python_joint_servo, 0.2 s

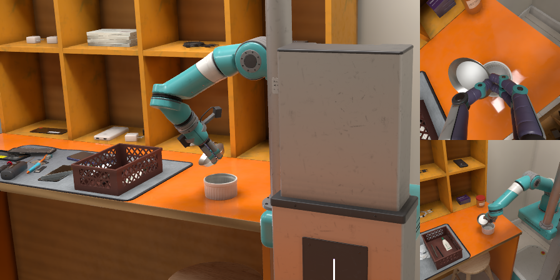R joints -92 56 64 -63 95 -155, 170 454 110, 56 -23 -79, -58 -79 -18, 0, tips 0 -3 121, 10 5 123, -10 5 123. Torso joints 504. Camera -1358 -390 635, 84 47 -26, 48 -88 -5
arm.servo_j([-1.605, 0.980, 1.119, -1.098, 1.662, -2.700])
arm.gripper.move(0.000)
arm.move_thumb(0.000, -0.003, 0.121)
arm.move_index(0.010, 0.005, 0.123)
arm.move_middle(-0.010, 0.005, 0.123)
torso.move(0.504)

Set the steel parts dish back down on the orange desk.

arm.servo_j([-1.560, 0.958, 1.100, -0.910, 1.544, -2.604])
arm.move_thumb(0.000, 0.019, 0.107)
arm.move_index(0.010, -0.022, 0.103)
arm.move_middle(-0.010, -0.022, 0.103)
